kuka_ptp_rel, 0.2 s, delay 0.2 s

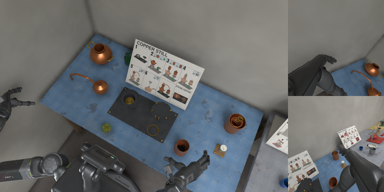R joints 159 70 -72 134 91 -108 127, 388 -264 370, 62 41 -67, 59 -80 6, 96, tips 15 -34 109, 21 125 111, 4 126 113, -13 125 110, -29 118 92. L joints 115 129 -42 129 -88 89 -85, 274 519 301, 72 -19 -67, -20 -98 7, 96, tips 15 12 123, 24 -102 125, 6 -106 125, -10 -40 66, -22 -39 60. Torso joints 106. Base. Camera 146 -206 1294, 38 21 -90, 49 -87 0

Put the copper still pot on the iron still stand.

R: PTP_REL {A1 -5.26, A2 0.11, A3 -4.51, A4 -1.02, A5 -8.49, A6 0.92, A7 2.70}
R: SET_thumb({thumb_x 0.0, thumb_y 2.4, thumb_z 1.2})
R: SET_index({index_x 0.0, index_y -1.4, index_z 1.0})
R: SET_ring({ring_x 0.0, ring_y -2.5, ring_z 2.2})
R: SET_little({little_x 0.1, little_y -1.4, little_z 1.4})
L: PTP_REL {A1 -2.64, A2 -6.53, A3 -2.83, A4 -3.15, A5 -3.96, A6 -3.15, A7 -0.20}
L: SET_thumb({thumb_x 0.0, thumb_y -1.0, thumb_z 0.3})
